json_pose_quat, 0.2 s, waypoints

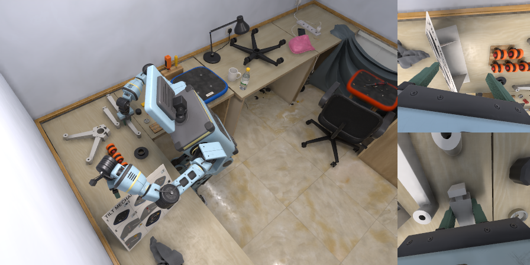R 404 -404 768, 0 0 -100, -95 -32 0, 34. L 571 240 1081, 0 0 -100, 0 -100 0, 110. Base. Camera 483 898 2333, -28 -53 -80, -92 38 7
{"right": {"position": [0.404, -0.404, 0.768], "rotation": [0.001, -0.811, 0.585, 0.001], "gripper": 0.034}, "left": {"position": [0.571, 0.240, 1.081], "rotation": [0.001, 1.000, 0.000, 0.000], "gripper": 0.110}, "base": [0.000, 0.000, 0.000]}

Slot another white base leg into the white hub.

{"right": {"position": [0.404, -0.404, 0.785], "gripper": 0.025}, "left": {"position": [0.571, 0.239, 1.080]}}
